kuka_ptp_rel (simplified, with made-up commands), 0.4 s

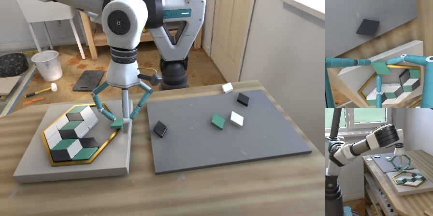R joints 146 44 -120 131 105 -81 127, 539 -191 23, 10 -16 -98, 63 -75 19, 48, tips 0 -30 169, 27 15 168, -26 15 168. Torso joints 173. Base. Camera 994 -83 458, -77 1 -63, 5 100 -5

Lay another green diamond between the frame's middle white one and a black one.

PTP_REL {A1 -0.05, A2 -0.09, A3 0.03, A4 -0.03, A5 0.00, A6 0.02, A7 0.06}
GRIP(39.4)
SET_thumb({thumb_x 0.0, thumb_y 4.8, thumb_z -0.5})
SET_index({index_x -4.4, index_y -2.5, index_z -0.5})
SET_middle({middle_x 4.3, middle_y -3.0, middle_z -0.3})
